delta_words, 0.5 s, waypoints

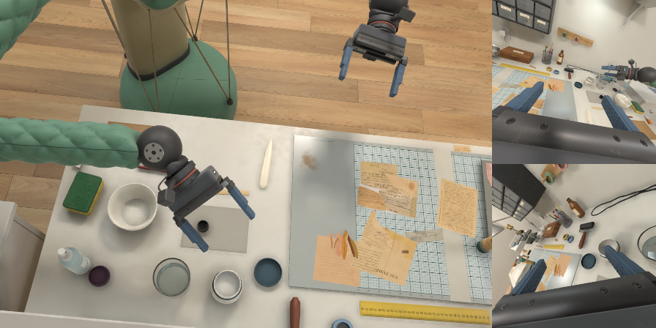R 19 831 232, 64 42 -64, -75 49 -43, 110. L 327 761 552, -27 22 -94, -96 -12 25, 110. Camera 1020, 7 91 41, 100 -7 0

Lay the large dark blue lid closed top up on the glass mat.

R right 33 down 18 near 10 tipnear 1 tipleft 6 close 5 L left 3 down 3 near 6 tipnear 2 ccw 2 tipleft 7 close 5
